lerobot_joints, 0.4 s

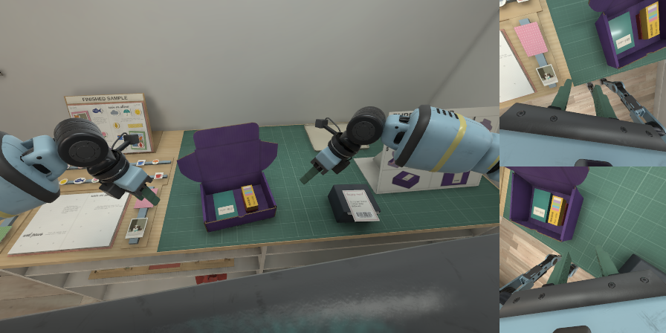R joints 85 61 -85 108 90 -64 10, 449 -247 175, 13 37 -92, 59 -78 -23, 47. L joints 80 50 -74 111 81 -85 27, 432 208 191, 5 -18 -98, -52 -84 12, 40. Torso joints 507. Base. Camera 105 -12 630, 66 -10 -74, -16 -99 0
{"right_j1.pos": 85.0, "right_j2.pos": 61.1, "right_j3.pos": -85.0, "right_j4.pos": 108.4, "right_j5.pos": 90.5, "right_j6.pos": -63.5, "right_j7.pos": 9.8, "right_grip.pos": 42, "left_j1.pos": 79.8, "left_j2.pos": 50.5, "left_j3.pos": -73.5, "left_j4.pos": 111.3, "left_j5.pos": 81.0, "left_j6.pos": -84.9, "left_j7.pos": 27.1, "left_grip.pos": 36, "t1.pos": 506.5, "forward.pos": 0.0, "left.pos": 0.0, "turn_left.pos": 0.0}

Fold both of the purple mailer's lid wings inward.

{"right_j1.pos": 77.0, "right_j2.pos": 47.3, "right_j3.pos": -68.2, "right_j4.pos": 80.3, "right_j5.pos": 108.1, "right_j6.pos": -70.2, "right_j7.pos": -42.0, "right_grip.pos": 37, "left_j1.pos": 84.5, "left_j2.pos": 37.6, "left_j3.pos": -71.2, "left_j4.pos": 91.5, "left_j5.pos": 87.9, "left_j6.pos": -84.5, "left_j7.pos": -9.0, "left_grip.pos": 36, "t1.pos": 506.2, "forward.pos": 0.0, "left.pos": -0.2, "turn_left.pos": 0.0}
